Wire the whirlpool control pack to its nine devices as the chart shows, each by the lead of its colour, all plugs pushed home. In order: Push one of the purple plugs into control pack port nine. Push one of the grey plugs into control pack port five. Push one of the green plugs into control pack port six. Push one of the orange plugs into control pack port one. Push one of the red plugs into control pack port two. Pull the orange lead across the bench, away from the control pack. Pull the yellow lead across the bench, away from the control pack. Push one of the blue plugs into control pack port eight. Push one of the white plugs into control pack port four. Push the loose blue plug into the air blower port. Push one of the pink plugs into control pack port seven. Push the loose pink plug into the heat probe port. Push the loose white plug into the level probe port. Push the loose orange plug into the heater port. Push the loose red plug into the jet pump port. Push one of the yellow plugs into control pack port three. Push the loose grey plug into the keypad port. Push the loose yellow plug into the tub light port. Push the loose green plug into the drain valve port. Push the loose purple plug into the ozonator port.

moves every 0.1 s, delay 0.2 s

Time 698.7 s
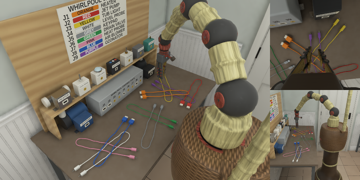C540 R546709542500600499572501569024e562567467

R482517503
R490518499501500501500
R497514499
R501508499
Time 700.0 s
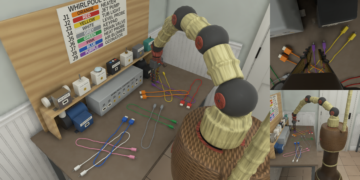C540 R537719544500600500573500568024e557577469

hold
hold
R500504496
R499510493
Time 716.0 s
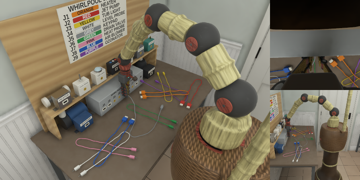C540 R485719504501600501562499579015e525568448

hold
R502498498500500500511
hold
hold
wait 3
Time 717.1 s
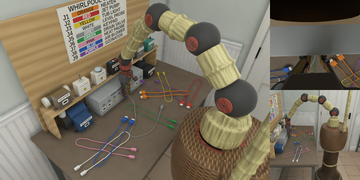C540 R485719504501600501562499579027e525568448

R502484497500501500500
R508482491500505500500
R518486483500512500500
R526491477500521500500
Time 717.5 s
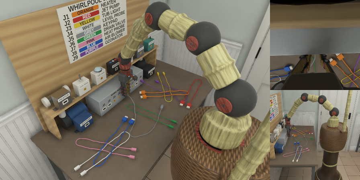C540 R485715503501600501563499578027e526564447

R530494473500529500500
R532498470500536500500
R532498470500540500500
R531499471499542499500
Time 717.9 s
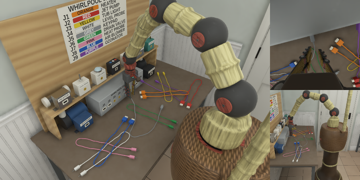C540 R498713492500600501588499547027e531555443

R530499473499543499500
R529499474499544500500
R528498474500545500500
R528498474500545500500
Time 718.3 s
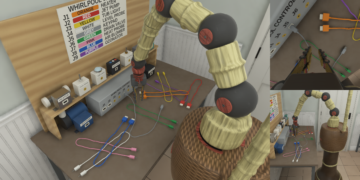C540 R508713482501600500600499496027e536550440

R528498474500545500500
R528498474500545500500
R527498474500545499500
R527498475500545499500
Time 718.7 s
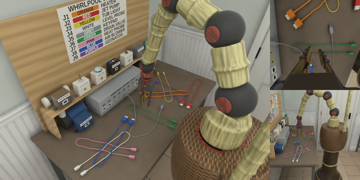C540 R520713472500600500578500437027e541545437

R528499475500545500500
R530499474500544500500
R531499472500543500500
R531498471500541500500
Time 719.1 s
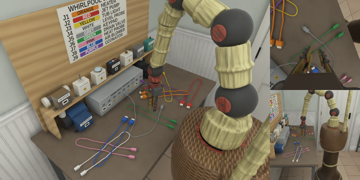C540 R531713462500600500524500403027e547542435

R531499470500539500500
R530501472500534500500
R528504474500529500500
R523509479500520499500
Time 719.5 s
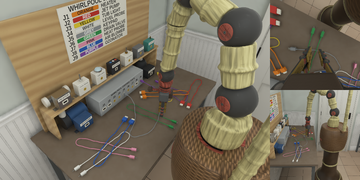C540 R545713449500600500462500407027e553540433

R518513484500512499500
R510514490
R504512495500502500500
R501507497
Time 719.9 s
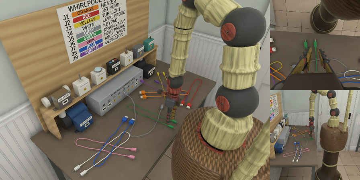C540 R552717443500600500444500417027e554544436

hold
hold
hold
R500504499500498500497
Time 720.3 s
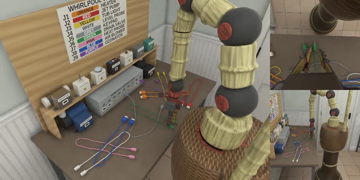C540 R552720442500600500443500418027e554546437

R500510499500497500500e495512510
R500515498
R500515498
R500513498
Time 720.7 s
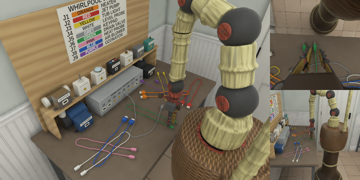C540 R552723442500600500446500416027e553549440

R501510498
R501507498
R501504499
Re497505508
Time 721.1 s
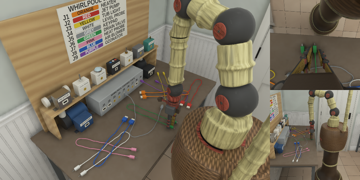C540 R552729442500600500446500416024e551554442

hold
hold
hold
R500502499500499500490
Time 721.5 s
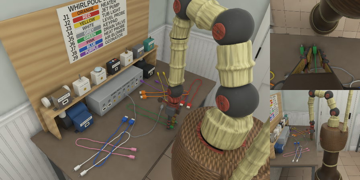C540 R552729442500600500446500416024e551555443

R500502499500499500490
R500502499500500500490
hold
R500502499500500500490
R501501499500500500485
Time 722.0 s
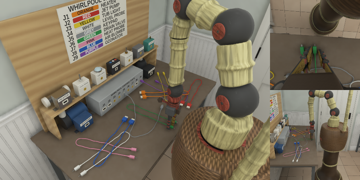C540 R552729442500600500446500416019e551555443

hold
hold
hold
hold
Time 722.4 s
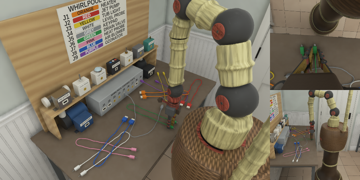C540 R552729442500600500446500416014e551555443

hold
hold
R500496499
R500487499
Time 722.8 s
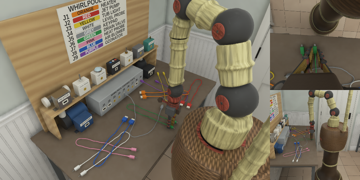C540 R552729442500600500446500416013e551555443

R499476500500499500500
R499467501500498500500
R493467508500491500500
R485473518500481500500
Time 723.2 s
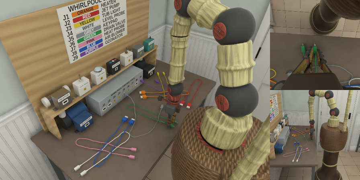C540 R551721442500600500447500415012e553547439

R478483527499471500500
R474491532499463500500
R473495533500458500500
R475496531500456501500
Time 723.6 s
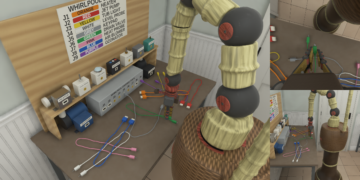C540 R545714451500600500474500403012e551541437

R477496529501455501500
R478496526501454501500
R477495527501454501500
R478496527500454500500
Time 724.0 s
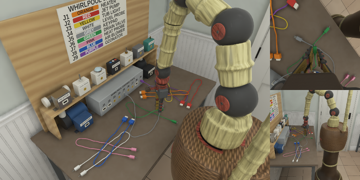C540 R534713465500600500544500410012e547542439

R478497528500453500500
R478497527500453501500
R478496527501453501500
R478495527501453501500
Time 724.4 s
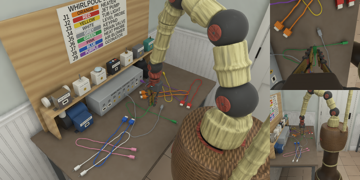C540 R525712476500600499586499449012e544545442

R477496527501454500500
R476496528501455500500
R476497529500455500500
R475497531500457501500
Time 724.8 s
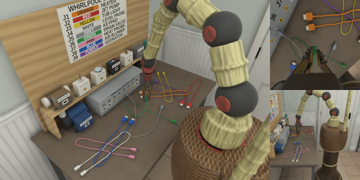C540 R515711489500600500598500521012e540549444

R474500531501461501500
R475503529501466501500
R477508524501475500500
R480513520501486500500
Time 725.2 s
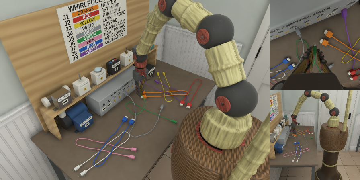C540 R505712501500600500576500566012e536557449

R485515514
R490512508501499501500
R494507504
R496502502
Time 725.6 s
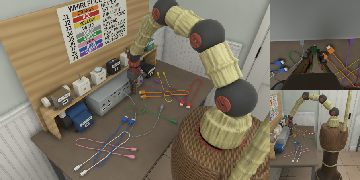C540 R497718509500600500562500578012e532566453

R497499502
R498497501
R499498500
Re499510500
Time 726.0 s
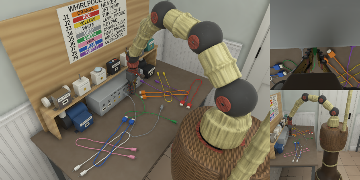C540 R496719511500600500562500578012e531568453

hold
R501498498500499500500
hold
hold
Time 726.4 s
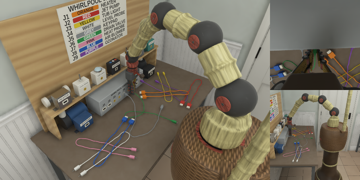C540 R496719511500600500562500578012e531568453

R500497499500499500500
R499497499500498499500
R498497500
R497498501
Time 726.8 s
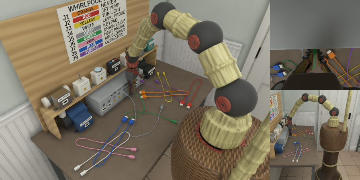C540 R495719511501600500560500580012e531568453

R497498502
R497498501
R497498501
R496497502
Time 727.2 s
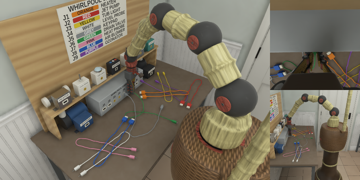C540 R494719512501600500560500580012e530569453

R495497503
R493497504
R492496505
R492496506
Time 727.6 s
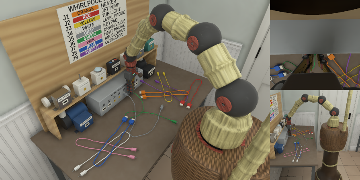C540 R493719512502600499561500580012e530571453

hold
hold
R498497501
R500498499
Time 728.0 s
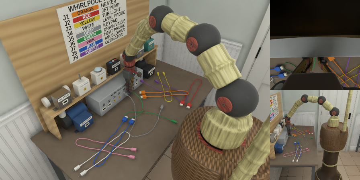C540 R492719513502600499561500580012e529572454

R502498498
R503498497501500501500
hold
hold
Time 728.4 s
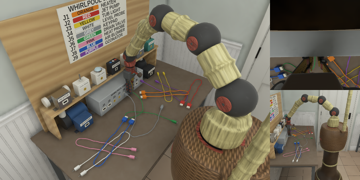C540 R492719513501600500560499580012e530570453

R502498497500500500523
hold
hold
hold
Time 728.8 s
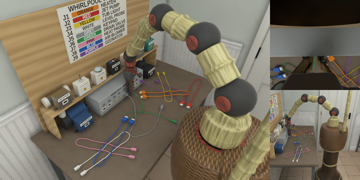C540 R492719513500600501560499580012e530570453

hold
hold
hold
hold
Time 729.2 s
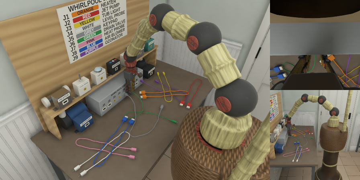C540 R493719513500600501560499580036e530570453

R501497499
R501490499
R502484499500499500500
R511482498500493500500
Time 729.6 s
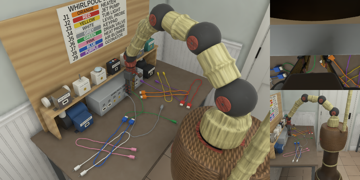C540 R493717513500600501560499580036e530569453

R523486496500485500500
R534490496500474500500
R539494495499465500500
R538498495499462500500
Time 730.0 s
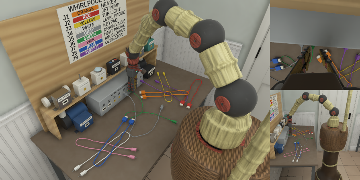C540 R503713512500600501537499593036e535563452

R535502495499465500500
R530506496500474500500
R524510496500483499500
R515513496500492499500
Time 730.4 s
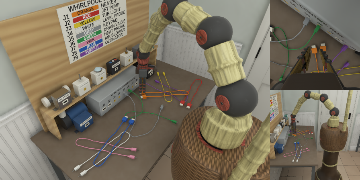C540 R516715510499600500494500600036e543560454

R507511498
R502506499
hold
hold
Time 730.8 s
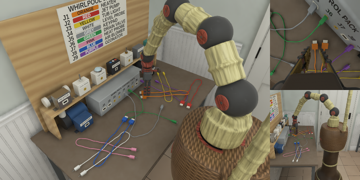C540 R519719510500600499490501599036e544563455

hold
hold
R500504498
R499510497501500501500
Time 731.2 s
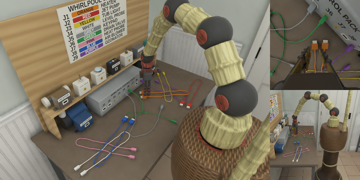C540 R519719510500600499490501599036e544563455

R500516497
R500516498
R501514498
R500510499
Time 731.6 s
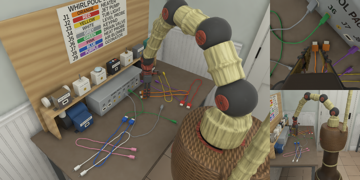C540 R519726509500600500490500599036e543567457

R501506499
R501504498
hold
hold
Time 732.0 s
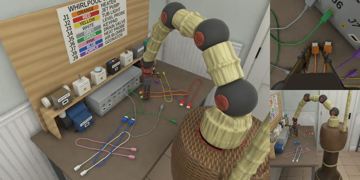C540 R519729509500600500490500599036e543570458

R502499499
R503498499
R503499499
R503500499
hold
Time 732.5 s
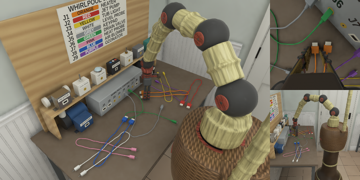C540 R519729509500600500490500599036e543570458

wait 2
R501500498500500500490
R501501498500500500490
R501501498500500500490
R501499498
R501493499
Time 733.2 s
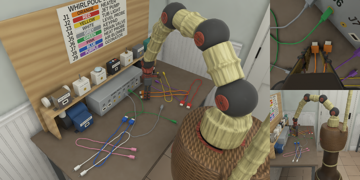C540 R520729509500600500490500599033e543570458

R500483499501500501490
R498470497501500501490
R495464491500501500490
R487467482500504500490
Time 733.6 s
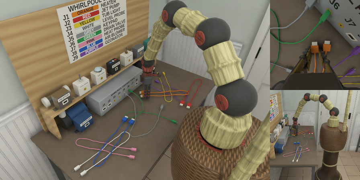C540 R519724509499600501490499599027e544565456

R478476471500509500500
R469486460499514500500
R463492454499518500500
R461495451499520500500
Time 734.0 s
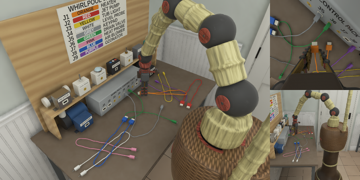C540 R509713497499600501505499600027e539555448

R462495451499522500500
R463494451499523500500
R463494452499522501500
R462494453499521501500
